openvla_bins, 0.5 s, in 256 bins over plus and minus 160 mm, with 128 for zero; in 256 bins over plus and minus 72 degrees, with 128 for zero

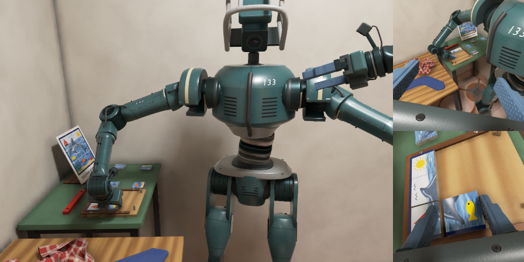R -325 273 1160, -6 46 89, 100 10 2, 62. L 299 -128 777, -82 20 54, 56 8 82, 110. Base. Camera 1425, -3 -96 -27

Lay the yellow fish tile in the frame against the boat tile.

124 128 128 128 128 128 144 128 128 128 128 128 128 255 128 128 128
